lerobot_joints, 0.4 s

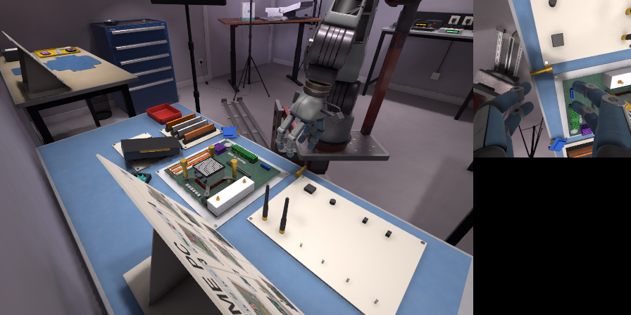R joints 30 -2 131 -10 48 31, 616 -209 89, 0 -15 -99, 58 -80 12, 64, tips 18 -40 147, 18 40 147, -18 40 146, -18 -40 146. Torso joints 260. Base. Camera 1159 -365 439, -81 -1 -59, -1 100 -1
{"j1.pos": 29.8, "j2.pos": -2.0, "j3.pos": 130.6, "j4.pos": -10.3, "j5.pos": 47.7, "j6.pos": 31.4, "grip.pos": 51, "thumb_x.pos": 18.5, "thumb_y.pos": -40.2, "thumb_z.pos": 146.7, "index_x.pos": 18.4, "index_y.pos": 40.0, "index_z.pos": 146.6, "middle_x.pos": -18.4, "middle_y.pos": 40.1, "middle_z.pos": 146.3, "ring_x.pos": -18.4, "ring_y.pos": -40.0, "ring_z.pos": 146.5, "t1.pos": 260.1, "forward.pos": 0.0, "left.pos": 0.0, "turn_left.pos": 0.0}

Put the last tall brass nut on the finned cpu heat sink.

{"j1.pos": 27.7, "j2.pos": 0.5, "j3.pos": 136.2, "j4.pos": -13.8, "j5.pos": 39.4, "j6.pos": 21.3, "grip.pos": 51, "thumb_x.pos": 18.5, "thumb_y.pos": -40.6, "thumb_z.pos": 146.6, "index_x.pos": 18.4, "index_y.pos": 40.4, "index_z.pos": 146.7, "middle_x.pos": -18.4, "middle_y.pos": 40.4, "middle_z.pos": 146.4, "ring_x.pos": -18.4, "ring_y.pos": -40.3, "ring_z.pos": 146.5, "t1.pos": 260.1, "forward.pos": 0.0, "left.pos": 0.0, "turn_left.pos": 0.0}
